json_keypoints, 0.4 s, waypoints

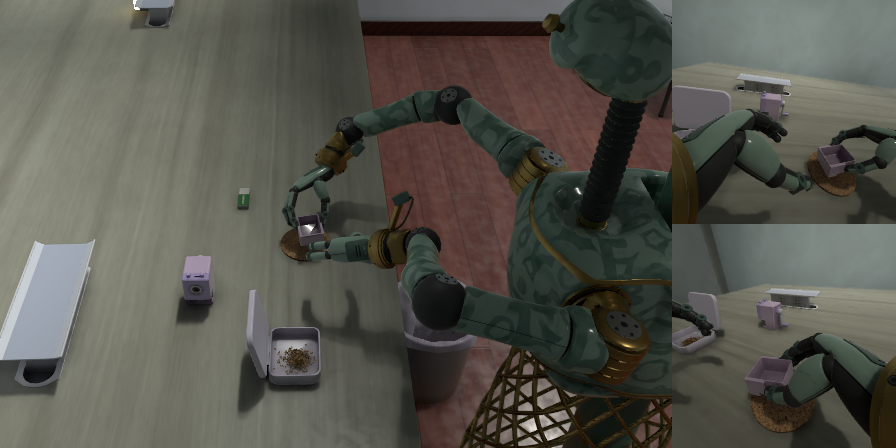R 461 -282 805, -9 71 -69, 99 12 -1, 35, tips 13 19 104, 18 67 105, 4 67 105. L 424 -167 851, 25 -76 -60, -95 -31 0, 62, tips 13 -2 105, 17 -77 105, 3 -77 105. Camera 471 803 1719, -4 -76 -65, -100 4 2
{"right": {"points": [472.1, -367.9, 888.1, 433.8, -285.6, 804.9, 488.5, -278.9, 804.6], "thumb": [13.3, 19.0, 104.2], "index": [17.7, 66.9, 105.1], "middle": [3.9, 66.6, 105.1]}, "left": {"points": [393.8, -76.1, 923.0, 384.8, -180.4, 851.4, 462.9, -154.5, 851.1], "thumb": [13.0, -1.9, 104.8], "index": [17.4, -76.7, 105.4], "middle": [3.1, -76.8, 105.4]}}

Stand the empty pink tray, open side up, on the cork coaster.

{"right": {"points": [472.0, -383.5, 862.3, 446.8, -298.8, 778.6, 487.2, -296.5, 778.5], "thumb": [14.2, 33.8, 101.1], "index": [17.6, 58.5, 104.1], "middle": [4.1, 58.3, 103.1]}, "left": {"points": [394.2, -75.4, 922.7, 384.9, -179.8, 851.1, 463.5, -153.7, 850.8], "thumb": [13.0, -1.7, 104.7], "middle": [3.1, -77.0, 105.4]}}
